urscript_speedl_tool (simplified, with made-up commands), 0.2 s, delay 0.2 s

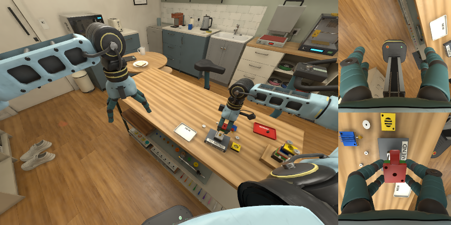R 280 472 360, 1 100 -7, -55 -5 -84, 37, tips 19 -26 130, 19 27 131, -19 26 131, -19 -27 131. L -143 295 297, 0 100 0, 94 0 35, 112, tips 19 66 131, 19 -66 131, -19 -66 131, -19 66 131. Base. Camera 607, 0 71 70, 100 0 0

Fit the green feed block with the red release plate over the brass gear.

right: speedl(in_tool([0.002, -0.003, 0.098, 0.10, -0.11, 0.00]), a=5)
right: rq_move(205)
right: set_thumb([0.000, 0.000, 0.000])
right: set_index([0.000, 0.000, 0.000])
right: set_middle([0.000, 0.000, 0.000])
right: set_ring([0.000, 0.000, 0.000])
left: speedl(in_tool([0.000, 0.000, 0.000, 0.00, 0.00, 0.00]), a=5)
left: rq_move(0)
left: set_thumb([0.000, 0.000, 0.000])
left: set_index([0.000, 0.000, 0.000])
left: set_middle([0.000, 0.000, 0.000])
left: set_ring([0.000, 0.000, 0.000])
set_base([0.000, 0.000, 0.00])
